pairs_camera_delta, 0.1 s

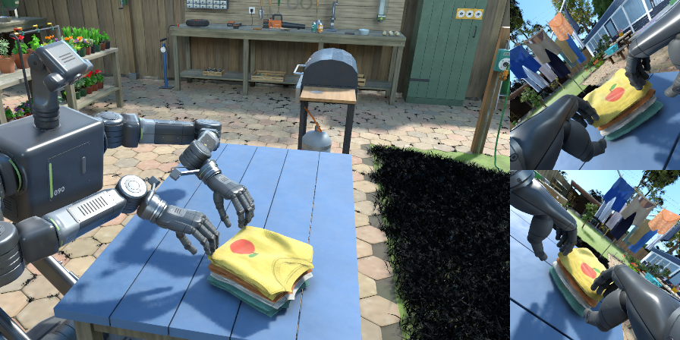R -129 191 1053, 33 86 39, 94 -26 -23, 36, tips 15 22 124, 21 72 125, 4 72 125, -12 73 121, -27 74 109. L -55 144 1162, 23 96 15, -75 8 65, 36, tips 15 -21 124, 21 -72 125, 4 -72 125, -12 -72 122, -28 -75 109. Base. Camera 708, 2 -91 -42

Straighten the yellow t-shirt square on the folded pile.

R: position x=-6 y=-7 z=-3 rotation rx=+1.9 ry=-1.0 rz=+2.3 grip=+1 thumb thumb_x=+0 thumb_y=+0 thumb_z=+0 index index_x=+0 index_y=+0 index_z=+0 middle middle_x=+0 middle_y=+0 middle_z=+0 ring ring_x=-1 ring_y=+0 ring_z=+0 little little_x=+0 little_y=+0 little_z=+0 | L: position x=-3 y=-9 z=+1 rotation rx=+1.5 ry=-1.1 rz=+2.5 grip=-1 thumb thumb_x=+0 thumb_y=+0 thumb_z=+0 index index_x=+0 index_y=+0 index_z=+0 middle middle_x=+0 middle_y=+0 middle_z=+0 ring ring_x=+0 ring_y=+0 ring_z=+0 little little_x=+0 little_y=+0 little_z=+0 | base forward=+0 left=+0 turn_left=+0.0
